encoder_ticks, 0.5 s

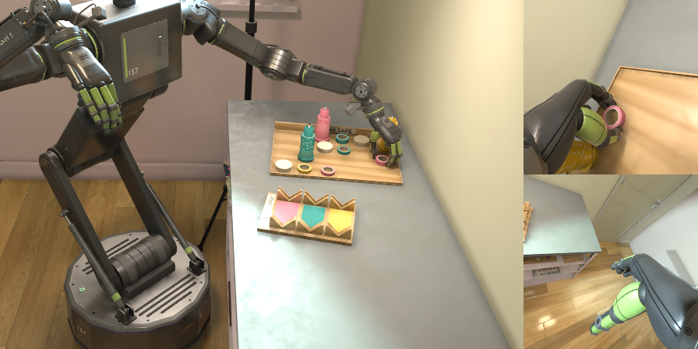R joints 117 81 -71 117 93 -98 36, 375 -360 412, 0 0 -100, 100 0 0, 96, tips 15 -12 123, 21 106 124, 4 106 125, -13 107 122, -28 104 102. L joints 44 42 -21 49 54 -54 -17, 612 494 21, 1 0 -100, -100 0 -1, 36, tips 15 -22 124, 24 -73 125, 6 -74 125, -10 -40 63, -21 -40 57. Torso joints 411. Base. Camera 1393 -1064 1081, -52 65 -56, 75 65 5
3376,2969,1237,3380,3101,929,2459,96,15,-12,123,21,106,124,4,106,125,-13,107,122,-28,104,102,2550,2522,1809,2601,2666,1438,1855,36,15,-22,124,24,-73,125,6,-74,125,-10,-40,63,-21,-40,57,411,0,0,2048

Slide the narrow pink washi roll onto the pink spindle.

3377,2970,1237,3382,3102,929,2459,96,15,-12,123,21,106,124,4,106,125,-13,107,122,-28,104,102,2443,2622,1844,2861,2609,1347,2098,21,16,-33,122,23,-66,124,6,-67,123,-10,-41,58,-21,-41,53,411,0,0,2048
